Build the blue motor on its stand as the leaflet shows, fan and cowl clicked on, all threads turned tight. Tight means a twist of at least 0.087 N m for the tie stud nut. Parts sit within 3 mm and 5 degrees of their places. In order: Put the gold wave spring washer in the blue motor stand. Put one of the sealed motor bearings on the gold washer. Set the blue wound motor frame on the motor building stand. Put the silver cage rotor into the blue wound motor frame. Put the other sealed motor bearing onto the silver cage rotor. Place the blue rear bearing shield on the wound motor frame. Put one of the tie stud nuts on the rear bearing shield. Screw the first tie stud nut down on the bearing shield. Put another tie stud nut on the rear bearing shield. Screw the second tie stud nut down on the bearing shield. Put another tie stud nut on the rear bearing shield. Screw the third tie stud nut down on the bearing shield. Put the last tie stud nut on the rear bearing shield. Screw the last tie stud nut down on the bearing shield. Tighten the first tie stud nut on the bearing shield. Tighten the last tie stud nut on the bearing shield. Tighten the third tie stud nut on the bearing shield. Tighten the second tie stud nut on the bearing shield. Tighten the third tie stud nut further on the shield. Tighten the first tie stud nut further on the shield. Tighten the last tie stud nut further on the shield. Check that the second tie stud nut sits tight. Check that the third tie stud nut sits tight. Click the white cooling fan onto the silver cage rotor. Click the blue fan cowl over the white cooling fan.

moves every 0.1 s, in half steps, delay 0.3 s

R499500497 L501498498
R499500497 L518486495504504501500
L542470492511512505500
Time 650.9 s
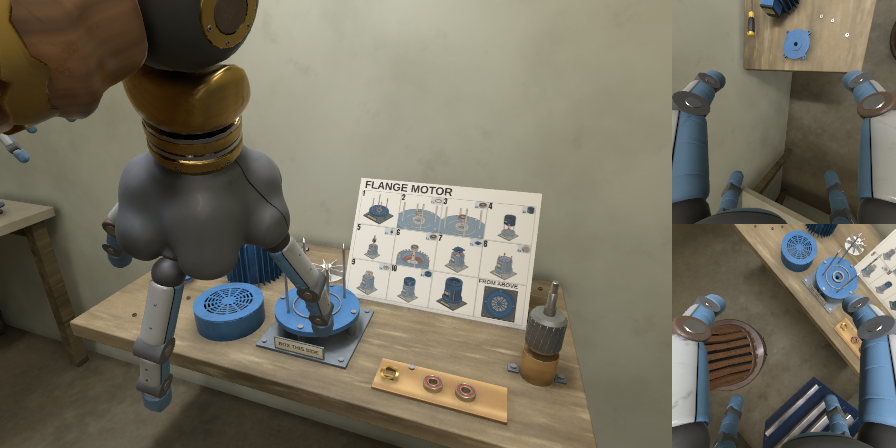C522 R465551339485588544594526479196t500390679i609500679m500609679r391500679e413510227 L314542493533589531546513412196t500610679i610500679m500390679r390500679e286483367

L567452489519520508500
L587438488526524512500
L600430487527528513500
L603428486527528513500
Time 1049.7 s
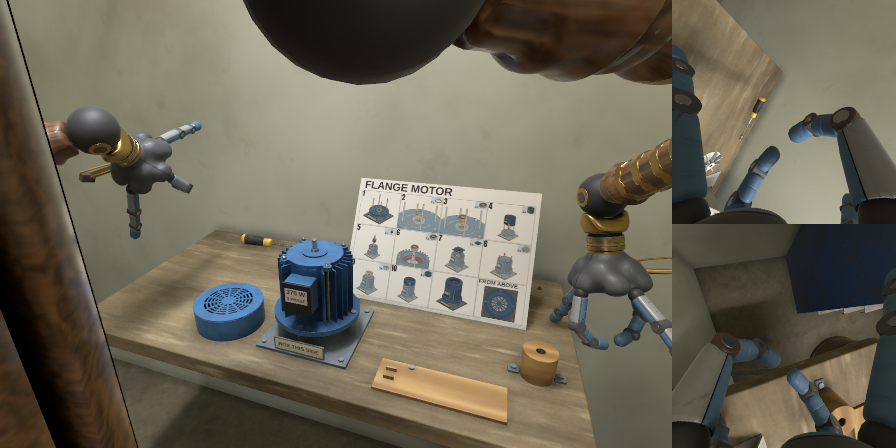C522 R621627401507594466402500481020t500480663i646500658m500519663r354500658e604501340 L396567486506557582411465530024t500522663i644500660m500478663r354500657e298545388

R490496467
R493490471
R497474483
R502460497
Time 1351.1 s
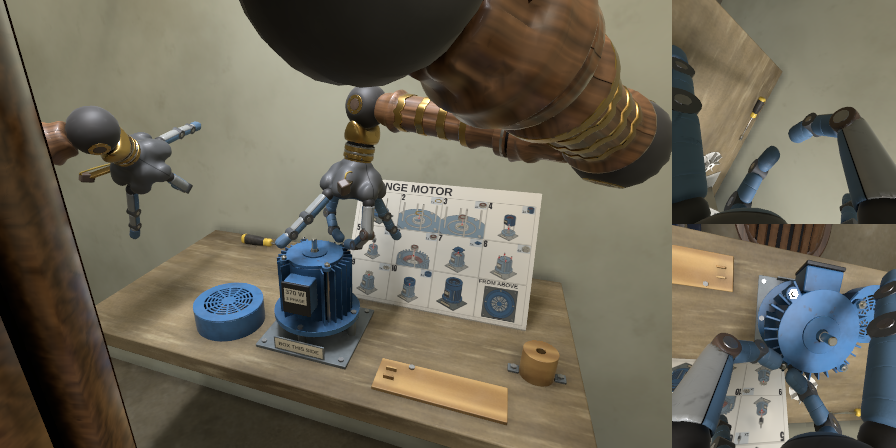C522 R498591443483598490441498581015t500483662i643500660m500517662r357500660e581525372 L396567486506557582411465530024t500522663i644500660m500478663r354500657e298545388

Rt500496504r491500492
Ri505500496r495500496
Ri503500497r495500496
Rt500503500i503500497m500497500r499500499
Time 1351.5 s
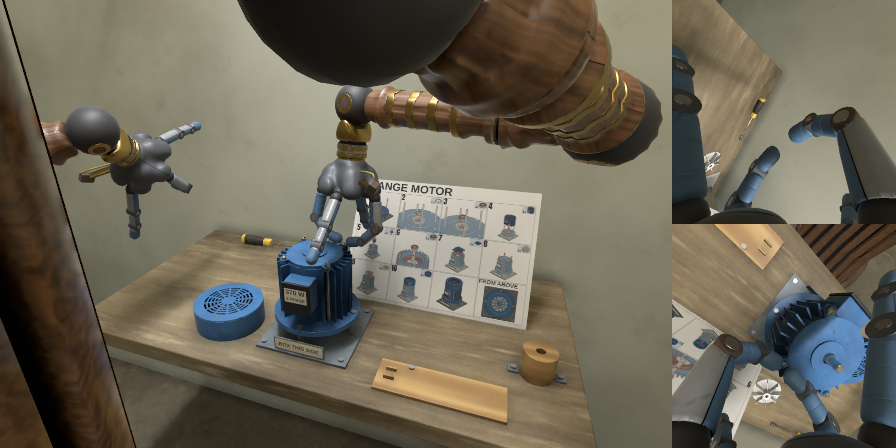C522 R498591443489599488410496543011t500484662i642500661m500515661r359500662e579519377 L396567486506557582411466530024t500522663i644500660m500478663r354500657e298545388

R501500498t500505500m500495500
R503500499t500505500m500495500
Rt500505500m500495500
Rt500505500m500495500r498500498
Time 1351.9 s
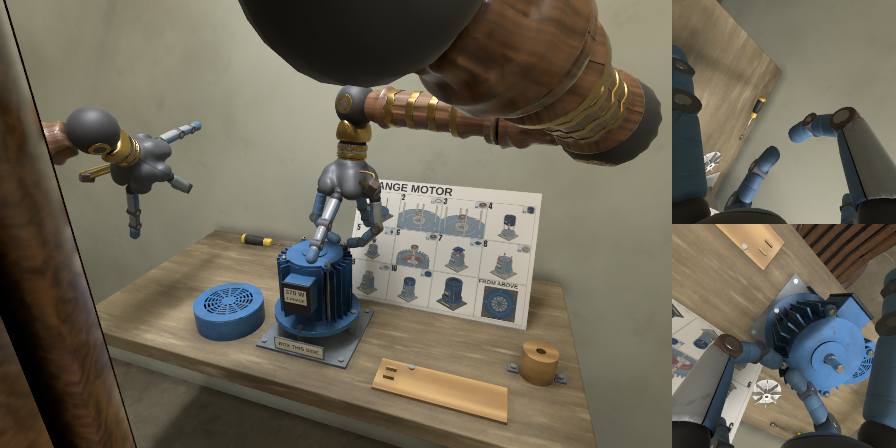C522 R498591443490599488410496543012t500485663i645500658m500516663r355500659e579519377 L396567486506557582411466530024t500522663i644500660m500478663r354500657e298545388

Rt500500499m500498500
Rt500502497i499500501m500496496r499500499
Rt500503496i494500505m500494494r501500501
Ri493500506m500495495r503500503
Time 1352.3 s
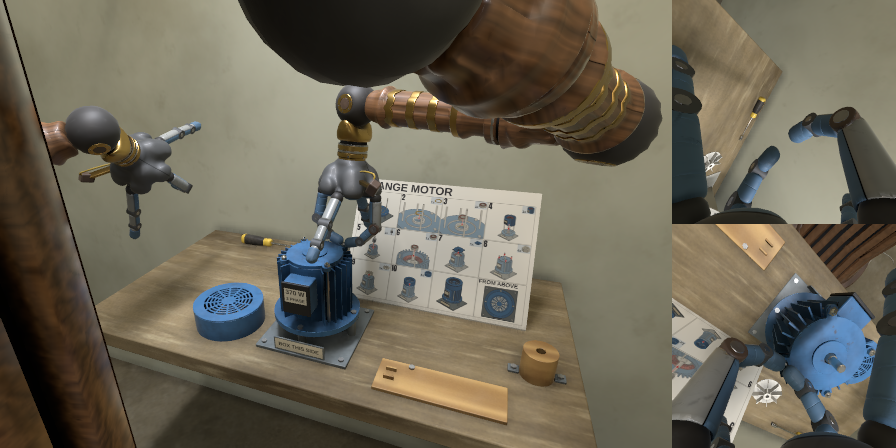C522 R499591444489599488410496543003t500489664i646500657m500512664r356500660e579519377 L396567486506557582411466530024t500522663i644500660m500478663r354500657e298545388

R502500497t500505497i492500506m500493495r505500504
Ri492500506r506500504
Rt500505497i492500506m500491494r506500504
Rt500506496i492500505r508500506
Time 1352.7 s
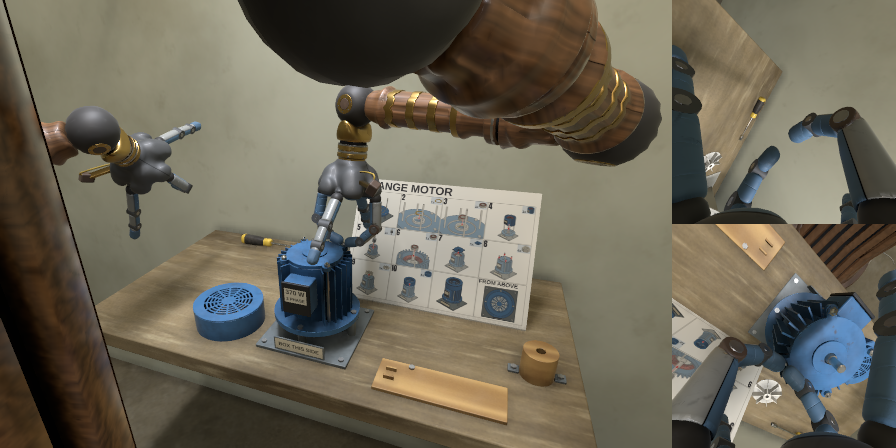C522 R499591444490599488410496543004t500489663i641500662m500512663r359500662e579519377 L396567486506557582411466530024t500522663i644500660m500478663r354500657e298545388

Ri492500505m500490493r508500505
Ri492500505r508500505
Ri492500505r507500504
Ri491500505r508500504
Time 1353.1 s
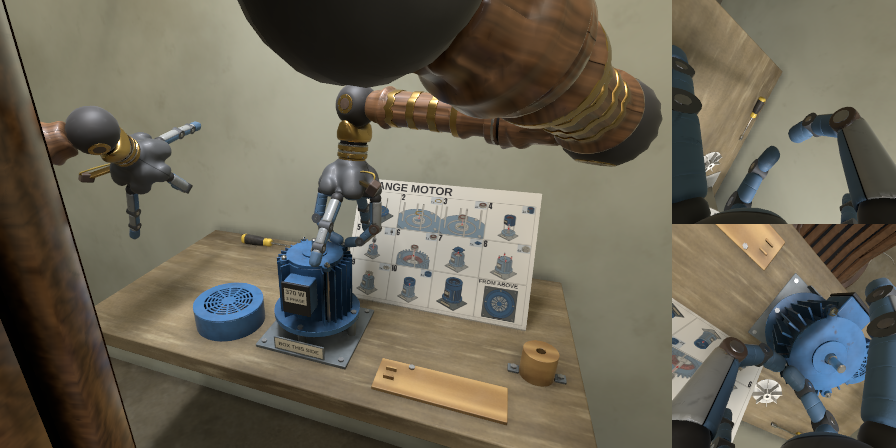C522 R499591443490599488410496543003t500489663i631500669m500512663r367500668e579519377 L396567486506557582411466530024t500522663i644500660m500478663r354500657e298545388

Ri493500504r508500504
Rt500508494i498500501m500486489r504500502
Rt500509493i505500497m500485488r497500498
Ri508500495m500484488r493500496
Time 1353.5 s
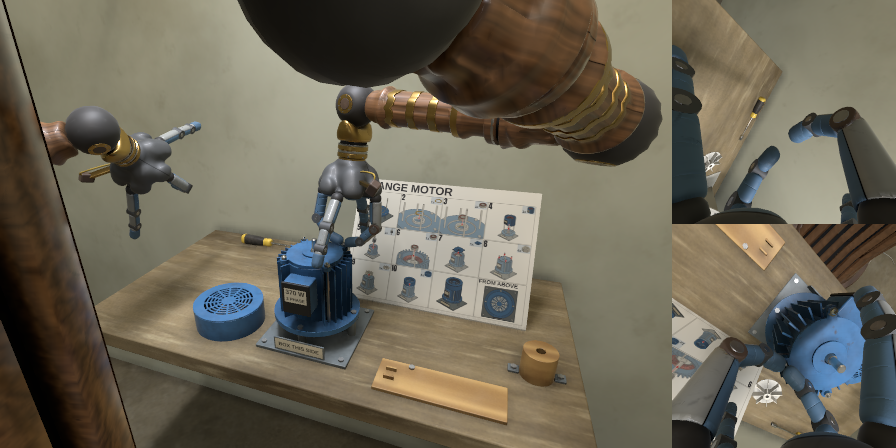C522 R499591443490599488410496543003t500489663i621500675m500512663r377500674e579519377 L396567486506557582411466530024t500522663i644500660m500478663r354500657e298545388

Rt500510492i509500495m500483487r492500495
Rm500483486r494500497
Rt500511492i504500498m500482486r496500498
Rt500511491m500481485
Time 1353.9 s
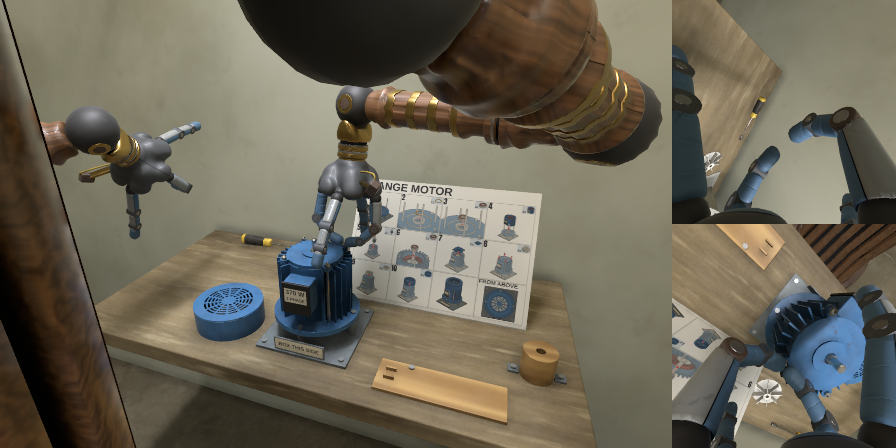C522 R499591443490599488410496543003t500489663i625500672m500512663r375500672e579519377 L396567486506557582411466530024t500522663i644500660m500478663r354500657e298545388

hold
Rt500512490i499500500m500480483
hold
Rt500513489i499500501m500479481r501500501
hold
Rt500514488i498500501m500477480r502500501
hold
Rt500515488i498500501m500476479r502500501
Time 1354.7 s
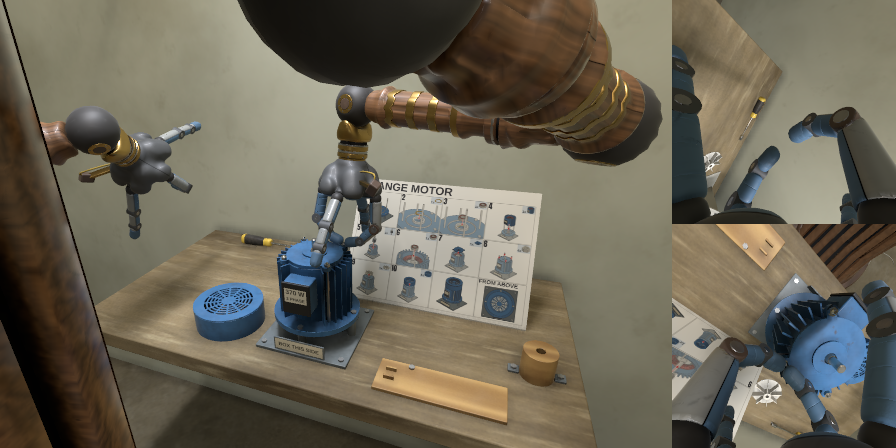C522 R499591443490599488410496543003t500489663i630500670m500512663r370500670e579519377 L396567486506557582411466530024t500522663i644500660m500478663r354500657e298545388

Rt500515487i499500501m500475478r502500501
R499502497
Rt500516486i498500501m500474476r502500501
hold
Rt500517485i498500501m500473474r502500501
hold
Rt500518484i498500501m500472473r502500501
hold
Rt500519483i498500501m500471471r502500501
hold
Rt500519482i498500501m500469469r503500502
hold
Rt500520481i497500501m500468468
hold
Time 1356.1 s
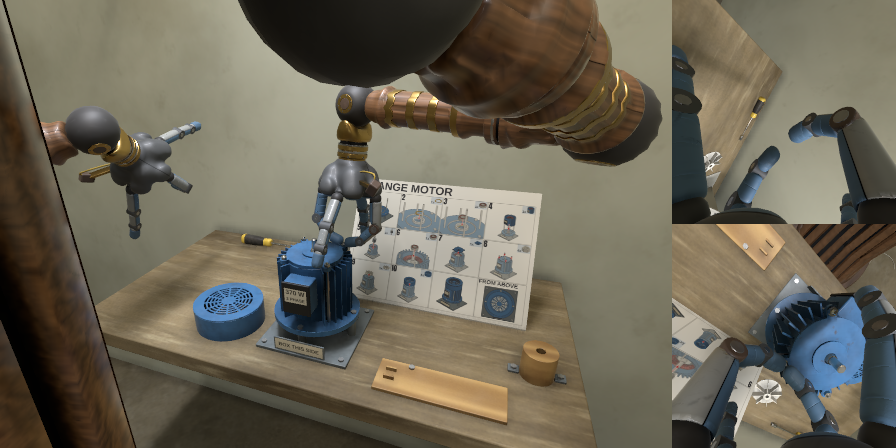C522 R499591443490599488410496543003t500489663i623500674m500512663r377500673e579519377 L396567486506557582411466530024t500522663i644500660m500478663r354500657e298545388

Rt500521480i498500501m500467466r502500501
hold
Rt500522479i498500501m500467464r503500501
hold
Ri498500501m500466463r502500501
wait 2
Rt500523478i498500501m500465462r502500501
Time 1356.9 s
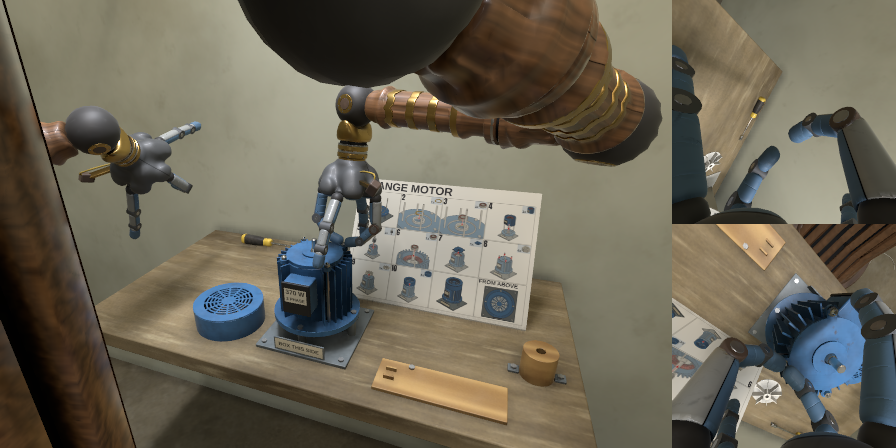C522 R499591443490599488410496543003t500489663i618500676m500512663r383500676e579519377 L396567486506557582411466530024t500522663i644500660m500478663r354500657e298545388

hold
R499502497500512500500
R501502498497530501500
R502502497494544501500
R501504496494548501500e502514489
R501504496496536502500
hold
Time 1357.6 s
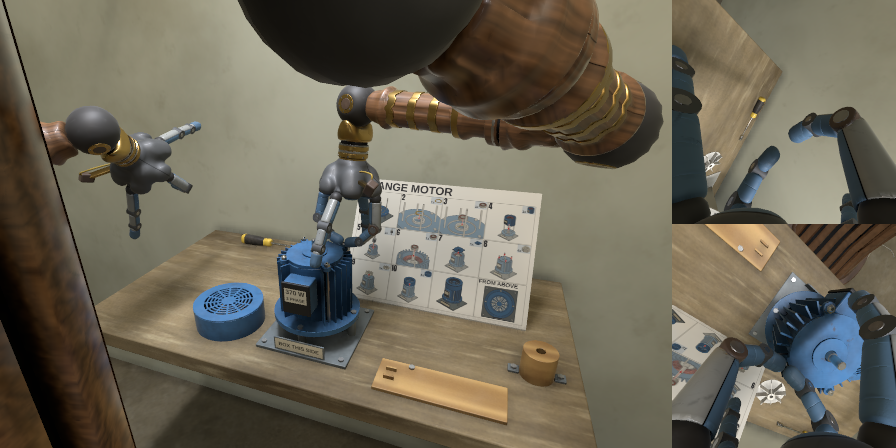C522 R499591444488599488414496552003t500489663i616500677m501512664r384500677e579520377 L396567486506557582411466530024t500522663i644500660m500478663r354500657e298545388

R498504496500504500500
hold
Rm496464461
hold
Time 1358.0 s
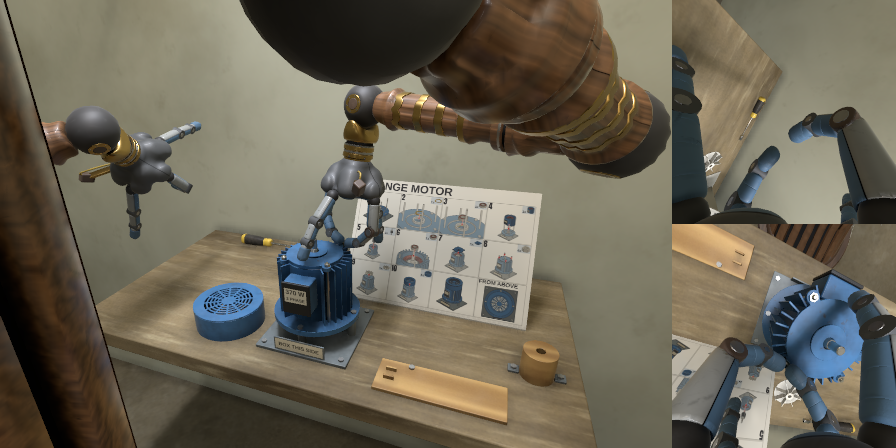C522 R499591444484598488429497571004t500489663i616500677m503513664r384500677e580522374 L396567486506557582411466530024t500522663i644500660m500478663r354500657e298545388

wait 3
R501498498500500500500
hold
Rm495464460
hold
Rt501520481m497468467
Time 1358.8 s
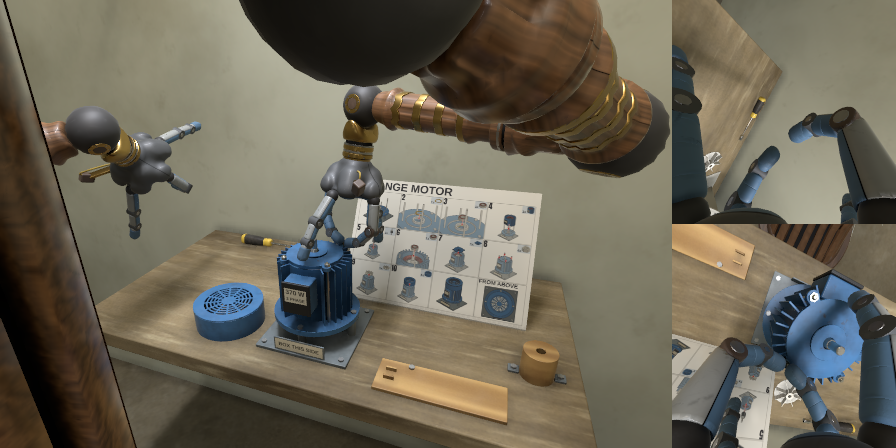C522 R499591444485598488429498570004t500489664i616500677m503512664r384500677e580522375 L396567486506557582411466530024t500522663i644500660m500478663r354500657e298545388

R499500497t500509493m497484488
R498502496500502500500t500499500m500500501
Rm500501500
Rt500498500m500502500
Rt500497500m500504500
R501500496t500495500i502500499m500506500r498500499
Rt500490500i515500492m499508500r484500492
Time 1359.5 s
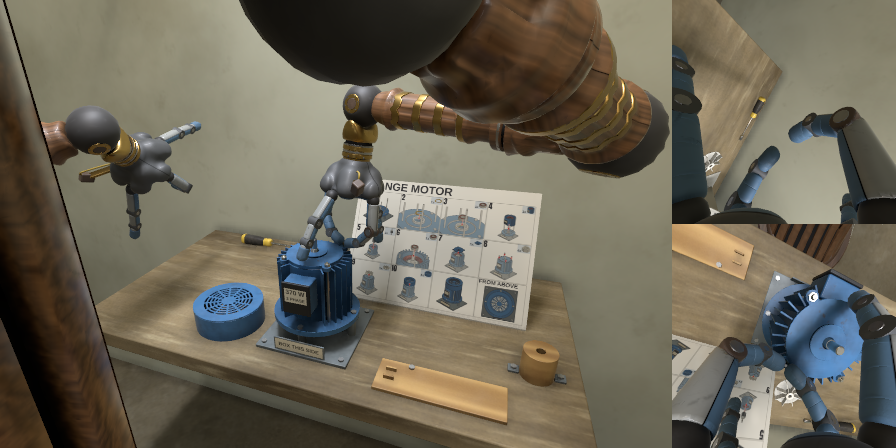C522 R499591444485598488430498571005t500488664i616500677m503512664r384500677e580522375 L396567486506557582411466530024t500522663i644500660m500478663r354500657e298545388

Rt500492499i517500491m498506499r480500489
Rt500497499i517500490m498503499r483500490
Ri515500489r489500492
Rt500501500i513500490m499500500r492500493
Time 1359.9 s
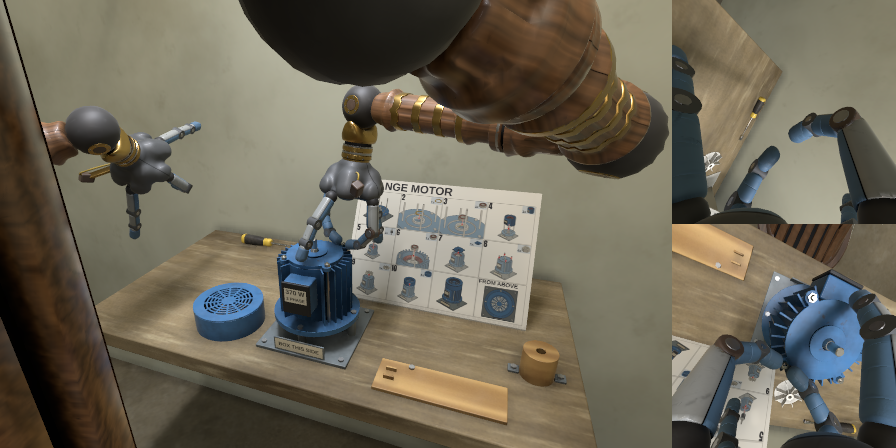C522 R499591443485598488430498571016t500482664i620500675m502518664r380500675e580523375 L396567486506557582411466530024t500522663i644500660m500478663r354500657e298545388

hold
R501496498i505500496r495500496
Rr494500495
Rr496500496
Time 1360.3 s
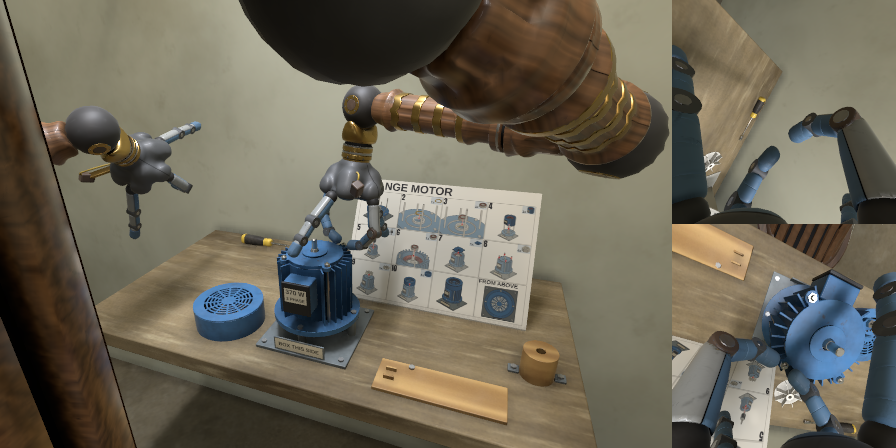C522 R499591443485598488430498571022t500479663i641500662m500521663r362500664e580523375 L396567486506557582411466530024t500522663i644500660m500478663r354500657e298545388

R501498496i501500499r495500496
hold
Rr493500494
R501498498
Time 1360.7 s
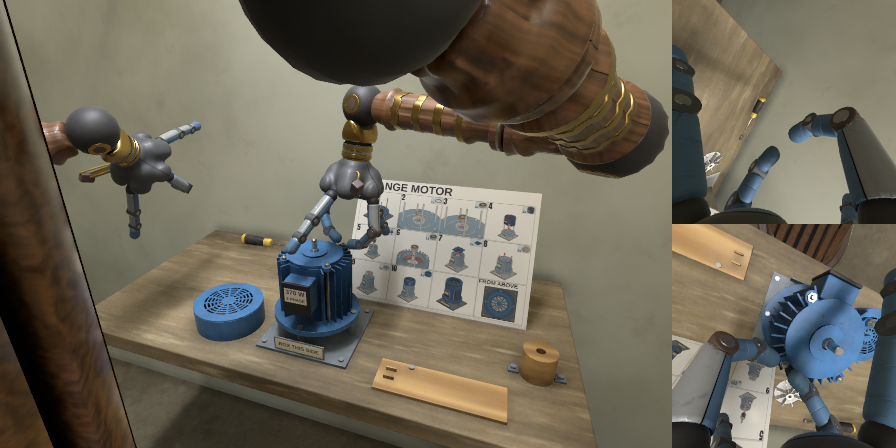C522 R499591444485598488430498571022t500479663i645500658m500521663r360500663e580522375 L396567486506557582411466530024t500522663i644500660m500478663r354500657e298545388

hold
hold
R501482496502498501500t500499500m500501500
R498466489504492501500
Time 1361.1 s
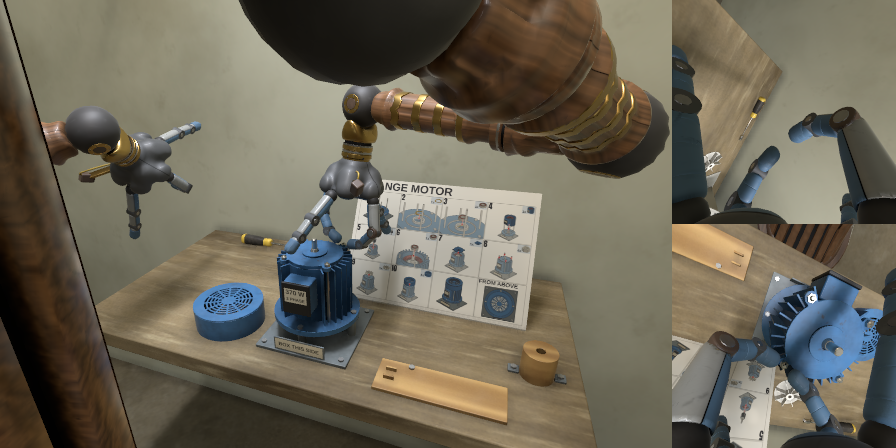C522 R499591443485598488430498571022t500479663i646500657m500521663r355500659e580522375 L396567486506557582411466530024t500522663i644500660m500478663r354500657e298545388

R491464470514470500500
R483472453526446498500e523480479
R478476442530432494500e527476477
R479480438532426492500e524476478
